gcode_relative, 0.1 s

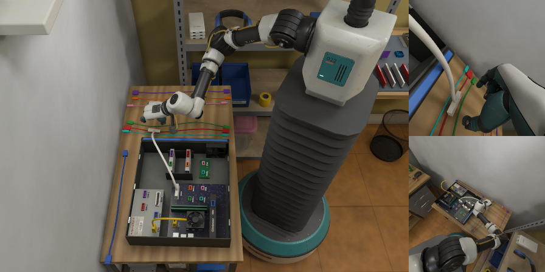R 257 -604 80, -21 -26 -94, 47 -87 14, 40, tips 15 9 124, 15 84 125, 6 44 74, -10 40 66, -22 39 60. Base. Camera 945 29 1215, -52 -29 -81, -49 87 0

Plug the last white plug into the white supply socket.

G91 G1 X1.1 Y0.2 Z-10.7 A0.0 B0.0 C0.0 S40.2
